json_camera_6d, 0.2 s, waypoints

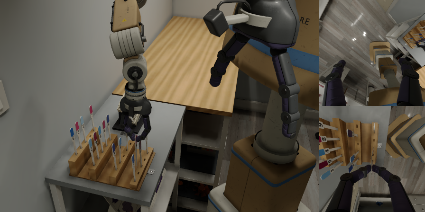R -72 97 957, -3 85 53, 96 16 -21, 0, tips 0 -7 145, 0 5 146. L 128 -8 446, -2 84 55, -50 -48 72, 126, tips 0 75 146, 0 -74 147. Base. Camera 770, 2 -84 -54
{"right": {"position": [-0.072, 0.097, 0.957], "rotation": [0.265, -0.504, 0.822, 0.964, 0.162, -0.212], "gripper": 0.000, "thumb": [0.000, -0.007, 0.145], "index": [0.000, 0.005, 0.146]}, "left": {"position": [0.128, -0.008, 0.446], "rotation": [-0.866, 0.261, -0.426, -0.499, -0.479, 0.722], "gripper": 0.126, "thumb": [0.000, 0.075, 0.146], "index": [0.000, -0.074, 0.147]}, "base": [0.000, 0.000, 0.000]}

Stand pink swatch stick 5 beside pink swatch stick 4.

{"right": {"position": [-0.083, 0.063, 0.981], "rotation": [0.266, -0.510, 0.818, 0.964, 0.157, -0.216], "gripper": 0.000, "thumb": [0.000, 0.007, 0.138], "index": [0.000, -0.016, 0.134]}, "left": {"position": [0.128, -0.008, 0.445], "rotation": [-0.866, 0.260, -0.427, -0.499, -0.479, 0.722], "gripper": 0.126, "thumb": [0.000, 0.075, 0.146], "index": [0.000, -0.074, 0.147]}, "base": [0.000, 0.000, 0.000]}
